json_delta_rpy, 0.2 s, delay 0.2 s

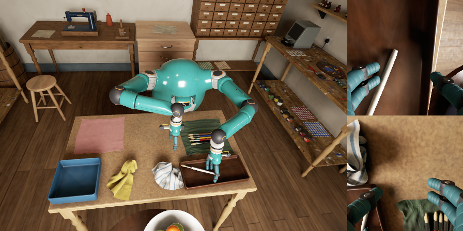R 477 -105 98, 6 0 -100, -100 1 -6, 68, tips 0 -43 145, 12 42 147, -12 42 147. L 656 81 43, 29 -2 -96, 96 -1 29, 77, tips 0 47 145, 12 -46 146, -12 -47 147. Base. Camera 1189 -264 1000, -71 14 -69, 13 99 7

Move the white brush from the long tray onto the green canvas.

{"left": {"position": {"x": -3.0, "y": -3.3, "z": 1.8}, "rotation": {"roll": 0.4, "pitch": 1.8, "yaw": -1.6}, "grip": 0.49, "thumb": {"thumb_x": 0.0, "thumb_y": -3.3, "thumb_z": -5.4}, "index": {"index_x": 0.0, "index_y": 2.8, "index_z": -4.0}, "middle": {"middle_x": 0.0, "middle_y": 3.0, "middle_z": -5.0}}}
